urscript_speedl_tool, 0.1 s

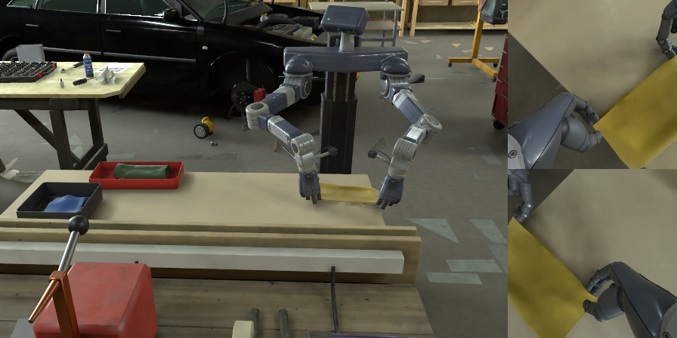R 227 896 1679, 17 74 65, 9 65 -76, 16, tips 15 31 124, 24 62 125, 7 62 125, -10 41 66, -22 39 59. L 468 896 1636, 2 74 67, 30 -64 70, 16, tips 15 -31 125, 23 -63 126, 6 -62 125, -10 -41 66, -21 -39 60. Base. Camera 1744, 0 43 90, 100 1 0

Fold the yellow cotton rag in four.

speedl(in_tool([-0.003, 0.014, -0.033, 0.00, 0.00, 0.00]), a=5) # right
rq_move(214) # right
set_thumb([0.000, 0.000, 0.000]) # right
set_index([0.000, 0.000, 0.000]) # right
set_middle([0.000, 0.000, 0.000]) # right
set_ring([0.000, 0.000, 0.000]) # right
set_little([0.000, 0.000, 0.000]) # right
speedl(in_tool([-0.015, -0.008, -0.031, 0.00, 0.00, 0.00]), a=5) # left
rq_move(210) # left
set_thumb([0.000, 0.000, 0.000]) # left
set_index([0.000, 0.000, 0.000]) # left
set_middle([0.000, 0.000, 0.000]) # left
set_ring([0.000, 0.000, 0.000]) # left
set_little([0.000, 0.000, 0.000]) # left
set_base([0.000, 0.000, 0.00])
